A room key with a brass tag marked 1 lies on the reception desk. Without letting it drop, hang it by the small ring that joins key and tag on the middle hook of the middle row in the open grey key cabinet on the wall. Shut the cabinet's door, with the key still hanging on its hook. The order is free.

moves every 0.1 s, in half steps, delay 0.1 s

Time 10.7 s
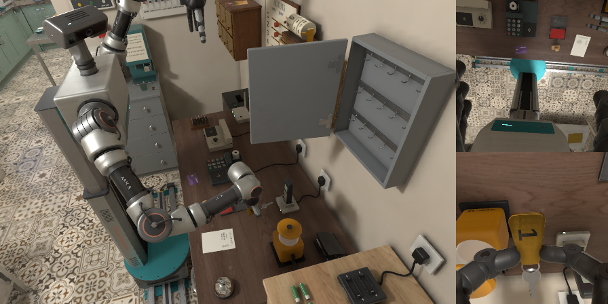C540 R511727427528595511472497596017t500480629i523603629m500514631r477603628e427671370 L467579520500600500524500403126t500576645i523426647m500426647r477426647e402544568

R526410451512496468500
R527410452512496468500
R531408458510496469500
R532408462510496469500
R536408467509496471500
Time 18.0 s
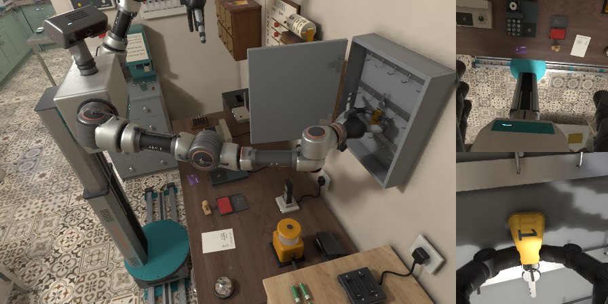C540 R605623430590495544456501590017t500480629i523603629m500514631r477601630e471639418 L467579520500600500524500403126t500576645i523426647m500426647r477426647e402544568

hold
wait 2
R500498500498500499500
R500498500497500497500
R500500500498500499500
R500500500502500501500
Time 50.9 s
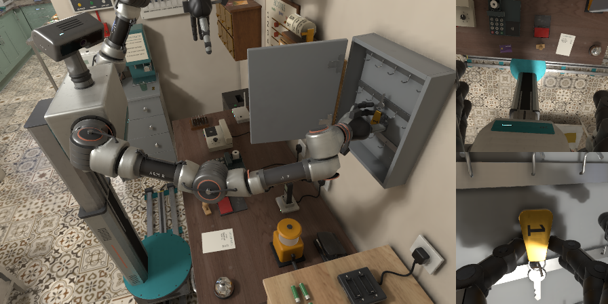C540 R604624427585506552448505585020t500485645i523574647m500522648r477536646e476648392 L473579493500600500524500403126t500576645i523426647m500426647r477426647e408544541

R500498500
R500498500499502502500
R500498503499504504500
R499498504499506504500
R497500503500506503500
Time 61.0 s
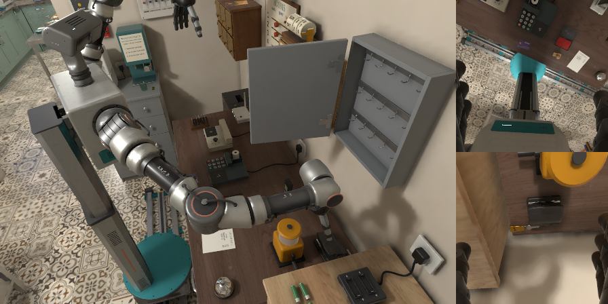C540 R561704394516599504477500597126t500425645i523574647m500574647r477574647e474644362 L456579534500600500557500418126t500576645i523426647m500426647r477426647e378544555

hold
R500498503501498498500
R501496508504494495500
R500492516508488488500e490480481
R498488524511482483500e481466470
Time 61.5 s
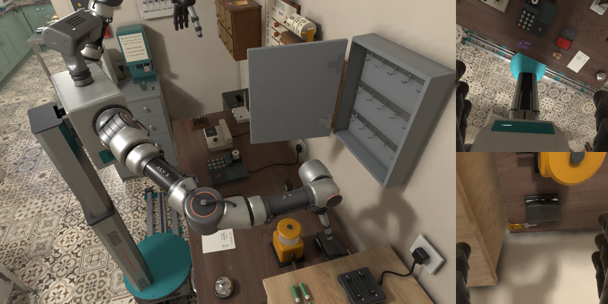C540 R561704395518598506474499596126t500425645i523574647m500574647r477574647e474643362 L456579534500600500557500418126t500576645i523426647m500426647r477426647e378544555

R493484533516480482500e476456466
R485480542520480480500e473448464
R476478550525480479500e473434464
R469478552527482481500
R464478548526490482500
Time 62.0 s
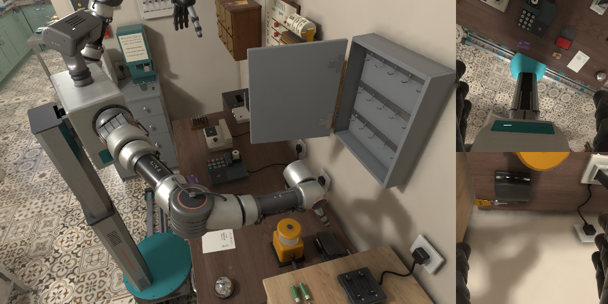C540 R557698408534589530454488588126t500425645i523574647m500574646r477574647e467626351 L456579534500600500557500418126t500576645i523426647m500426647r477426647e378544556

R462480539526500485500
R463484521522508487500e483402496
R469492500516518487500e488406505
R475500476508528491500e494410516
R479506453499534492500e497418521
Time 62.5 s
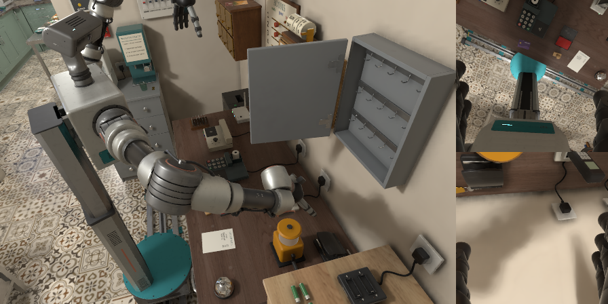C540 R549694412547579539460479589126t500425645i523574647m500574646r477574647e463605350 L455579534500600500557500418126t500576645i523426647m500426647r477426647e378544555

R479510438491536492500e502426528
R480508428485534493500e504432532
R480506428481532494500e507446532
R483504436483526496500e507458529
R486502449486518498500e508470525
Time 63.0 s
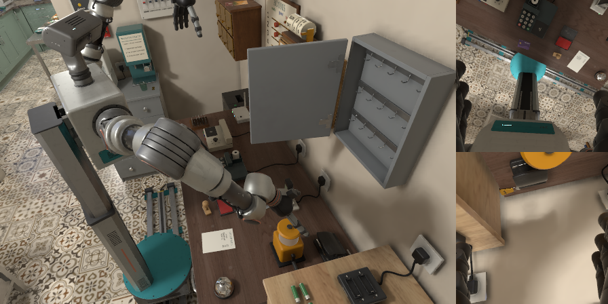C540 R543697392561579511491493599126t500425645i523574647m500574646r477574647e464584359 L455579534500600500557500418126t500576645i523426647m500426647r477426647e378544555

R492500472490510499500e505482515
R496502489e503494505
R500500497500502500500e502498504
R500500500e502498504
Re502500501
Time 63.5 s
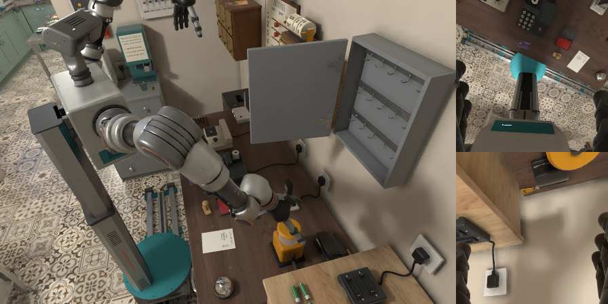C540 R542697388561579505496497600126t500425645i523574647m500574646r477574647e464582361 L456579534500600500557500418126t500576645i523426647m500426647r477426647e378544555

hold
hold
hold
R501498498498498499500
R503496500496498499500
R504494498494496498500e498498499
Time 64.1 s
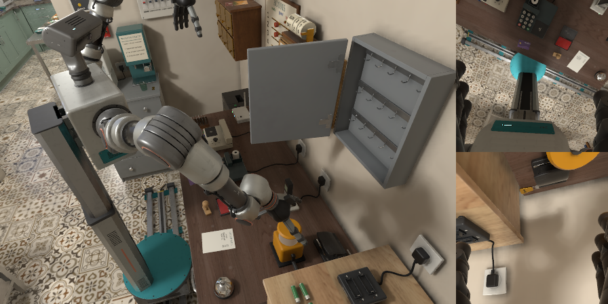C540 R542696388562578504495498600126t500425645i523574647m500574646r477574647e465581362 L456579534500600500557500418126t500576645i523426647m500426647r477426647e378544555

R505490497491492498500e492502491
R507486495487488497500e491498492
R508482494484486497500e491496495
R509480492481484494500e490496494
R511478491478482495500e488496492
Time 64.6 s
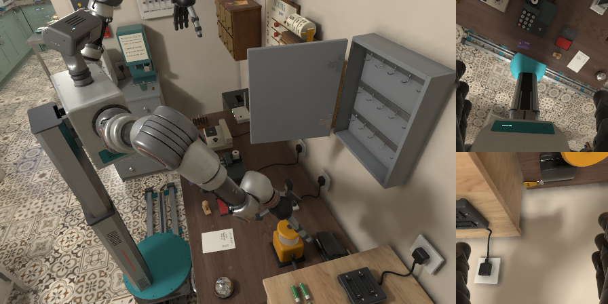C540 R544692387564577502484512598126t500425645i523574647m500574646r477574647e462581360 L456579534500600500557500418126t500576645i523426647m500426647r477426647e378544556

R508478488474480496500e485494493
R506476484472480499500e485494493
R503478481469478500500e484494491
R502478476467478501500e483496489
R499480470466482506500e482498487
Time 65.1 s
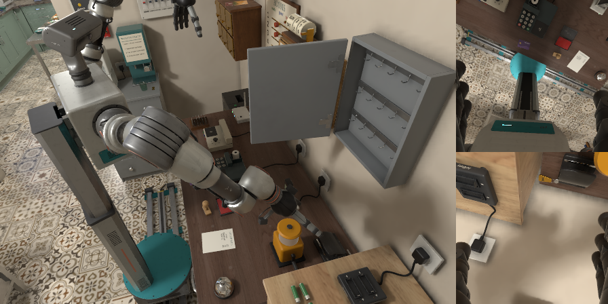C540 R546686382565575494465537586126t500425645i523574647m500574646r477574647e458579357 L456579534500600500557500418126t500576645i523426647m500426647r477426647e378544555

R495482454470492511500e480498486
R489492433483514514500e480500486
R483504418502546513500e486504488
R477516410523580509500e495512490
R467526409539608504500e500510494
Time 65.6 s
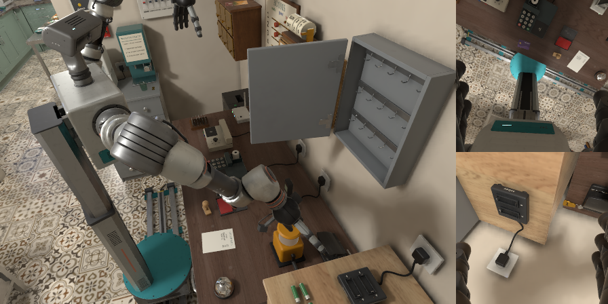C540 R542685362551582474486538591126t500425645i523574647m500574646r477574647e454580353 L455579534500600500557500418126t500576645i523426647m500426647r477426647e378544556

R459532415544624498500e505510497
R455532430542630494500e508512499
R453530447536628491500e508512499
R451528461531622492500e508512499
R452526473526612494500e508510499
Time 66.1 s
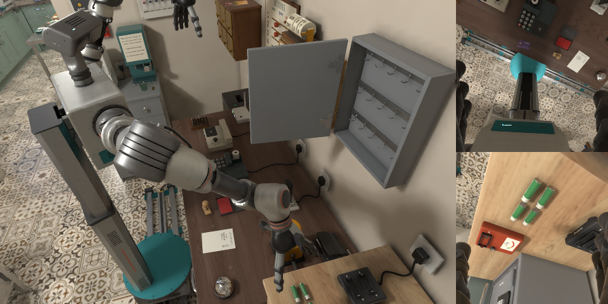C540 R529694345518593467584503554126t500425645i523574647m500574646r477574647e455583353 L456579534500600500557500418126t500576645i523426647m500426647r477426647e378544555

R456524484522600495500e506508500
R461520493517588499500e506510500
R464516499513576500500e506510500
R471514504512564502500e504508498
R476512506509552502500e504506498
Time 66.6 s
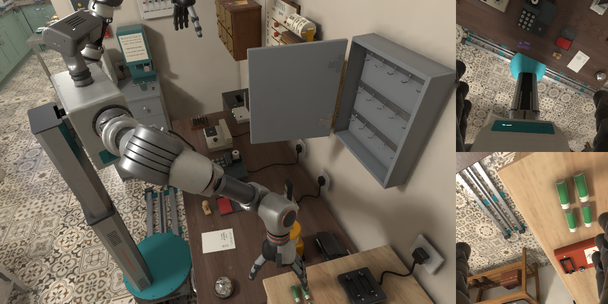C540 R519699343498597475598498483126t500425645i523574647m500574646r477574647e456585353 L456579534500600500557500418126t500576645i523426647m500426647r477426647e378544555

R482508506506540502500e503504500
R489504504504524501500
R496502502503512500500
R500500500500504500500
hold
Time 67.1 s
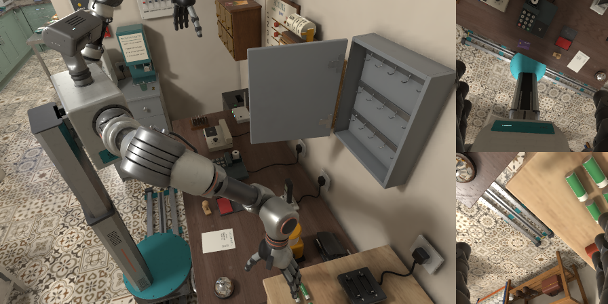C540 R516701344491598481590500457126t500425645i523574647m500574646r477574647e457586352 L456579534500600500557500418126t500576645i523426647m500426647r477426647e378544555

hold
B499497504
B495488515
B490474532
B484461548
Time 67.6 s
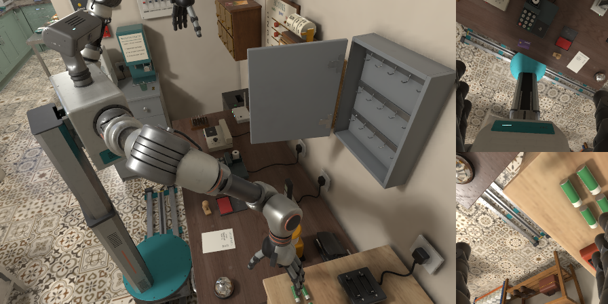C540 R522700347492598480592500462126t500425645i523574647m500574646r477574647e464586352 L453580535500600499561499421126t500576645i523426647m500426647r477426647e375544551

B478453559
B475449564
B473451564
R499498502 B474458558
B478468546
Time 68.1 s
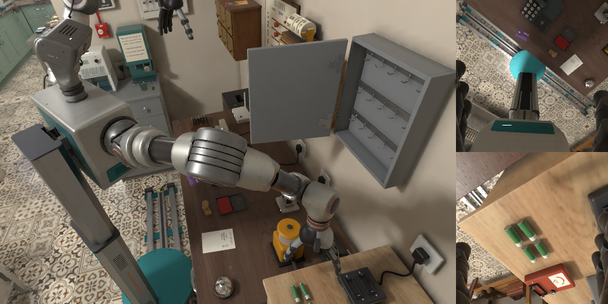C540 R552701358496598480599500484126t500425645i523574647m500574646r477574647e493586351 L442579524500600500577500437126t500576645i523426647m500426647r477426647e361544525

B485481529
B494493512
hold
hold
hold
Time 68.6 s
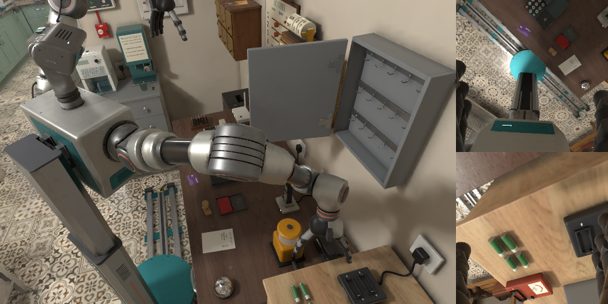C540 R556700363498598479599500489126t500425645i523574647m500574646r477574647e498586352 L438579523500600500581500441126t500576645i523426647m500426647r477426647e357544518

hold
hold
B500499501
B495494509
B486485525
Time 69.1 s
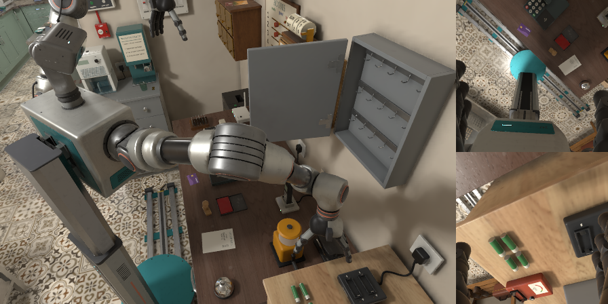C540 R557700364498598479599500490126t500425645i523574647m500574646r477574647e499586352 L437579523500600500581500442126t500576645i523426647m500426647r477426647e356544517

B477473542
B470465555
B463462563
B459463566
B460466563
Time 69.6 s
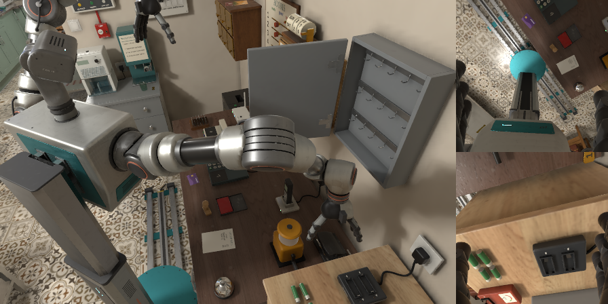C540 R572701380502598479599500510126t500425645i523574647m500574646r477574647e517586357 L422579511500600500591500460126t500576645i523426647m500426647r477426647e343544490

B464472555
B472480542
B483489526
hold
hold
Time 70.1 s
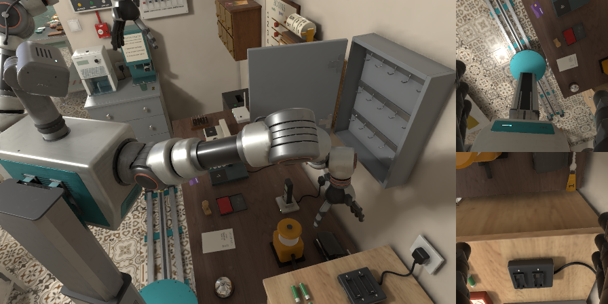C540 R576701392505598480597500524126t500425645i523574647m500574646r477574647e525586362 L410579500500600500596500472126t500576645i523426647m500426647r477426647e336544469

hold
hold
hold
hold
R501502496 L501500496 B500500500
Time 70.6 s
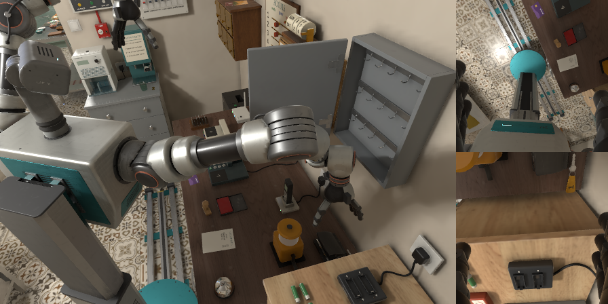C540 R576700393505598480597500524126t500425645i523574647m500574646r477574647e525586362 L410579503500600500596500472126t500576645i523426647m500426647r477426647e336544470

R500510500e500508500 L500510500e500508500
R499522504e500522500 L499524504e500522500
R499534504e500534500 L499534504e500536500
R500542500e500542500 L500542500e499542502
R501552498e503550500 L501552498e496542502
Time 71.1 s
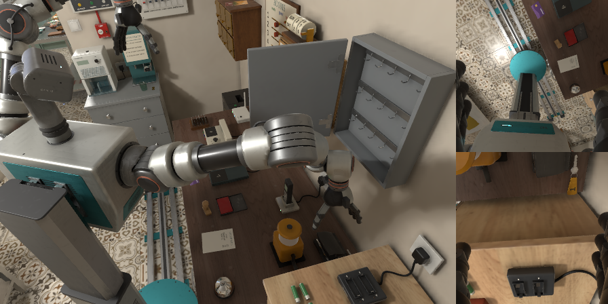C540 R576708393505598480597500524126t500425645i523574647m500574646r477574647e525593362 L410587503500600500596500472126t500576645i523426647m500426647r477426647e336551470

R501550498e503546500 L501548498e499540502
R500542500e502540501 L500540500e500540500
R499538502e500538500 L499540502e500540500
R499540502e500540500 L499540502e500540500
R500540500e500540500 L500540500e500540500
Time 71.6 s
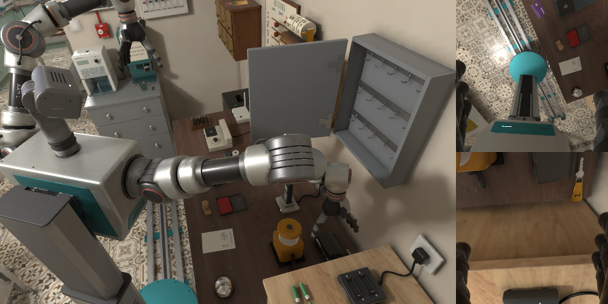C540 R576720393505598480597500524126t500425645i523574647m500574646r477574647e526605362 L410599502500600500596500472126t500576645i523426647m500426647r477426647e335562471

R501540498e500540500 L501540498e500540500
R500540500e500540500 L501538498e500540500
R500538500e498538499 L500536500e500540500
R500540500e500540500 L499540502e500540500
R500540500e500540500 L499540502e500540500
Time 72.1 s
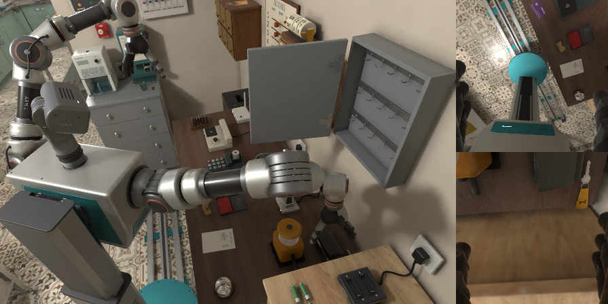C540 R576731393505598480597500524126t500425645i523574647m500574646r477574647e526616362 L410610502500600500596500472126t500576645i523426647m500426647r477426647e335573471

R500538500e500538500 L500538500e500540500
R500532500e497534500 L501532498e504540498
R500522500e496526499 L500522500e505534497
hold
hold
